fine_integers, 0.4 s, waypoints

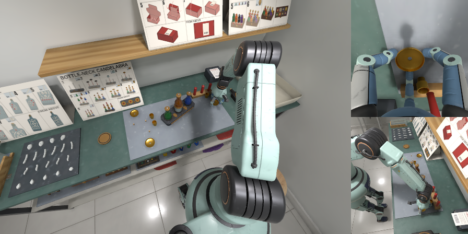R 498 -294 24, 1 0 -100, 54 84 1, 56, tips 0 -35 147, 32 18 147, -31 18 147. Base. Head -20 57. Camera 35 186 746, 51 -19 -84, -35 -94 0
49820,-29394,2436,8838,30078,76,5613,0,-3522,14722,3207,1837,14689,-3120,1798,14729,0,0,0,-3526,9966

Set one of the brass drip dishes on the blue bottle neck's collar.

49861,-29390,2445,8718,30182,36,3838,0,-2026,14212,1393,751,14086,-1315,734,13969,19,-26,3,-3614,9870
